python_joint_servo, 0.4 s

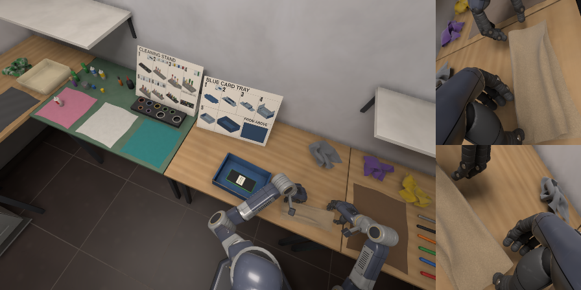R joints 1 15 -1 110 19 -92 -25, 462 -137 45, 0 0 -100, 85 52 0, 41, tips 15 19 124, 21 75 125, 4 75 125, -12 75 121, -27 78 109. L joints 37 37 -62 99 53 -81 -27, 454 54 41, -1 0 -100, -42 91 0, 43, tips 15 -18 124, 21 -76 125, 4 -76 125, -13 -76 122, -28 -78 109. Torso joints 499. Base. Camera 61 334 1004, 48 15 -86, 37 -93 5
right.servo_j([0.017, 0.260, -0.024, 1.923, 0.323, -1.610, -0.435])
right.gripper.move(0.041)
right.move_thumb(0.015, 0.019, 0.124)
right.move_index(0.021, 0.075, 0.125)
right.move_middle(0.004, 0.075, 0.125)
right.move_ring(-0.012, 0.075, 0.121)
right.move_little(-0.027, 0.078, 0.109)
left.servo_j([0.644, 0.638, -1.079, 1.726, 0.920, -1.416, -0.478])
left.gripper.move(0.043)
left.move_thumb(0.015, -0.018, 0.124)
left.move_index(0.021, -0.076, 0.125)
left.move_middle(0.004, -0.076, 0.125)
left.move_ring(-0.013, -0.076, 0.122)
left.move_little(-0.028, -0.078, 0.109)
torso.move(0.499)
base.move(0.000, 0.000, 0.000)

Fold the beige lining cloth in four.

right.servo_j([0.067, 0.328, -0.018, 1.823, 0.496, -1.686, -0.704])
right.gripper.move(0.040)
right.move_thumb(0.016, 0.019, 0.124)
right.move_index(0.021, 0.074, 0.126)
right.move_middle(0.004, 0.074, 0.125)
right.move_ring(-0.012, 0.076, 0.121)
right.move_little(-0.027, 0.077, 0.109)
left.servo_j([0.635, 0.653, -1.079, 1.686, 0.978, -1.420, -0.569])
left.gripper.move(0.041)
left.move_thumb(0.015, -0.019, 0.124)
left.move_index(0.021, -0.075, 0.125)
left.move_ring(-0.013, -0.075, 0.122)
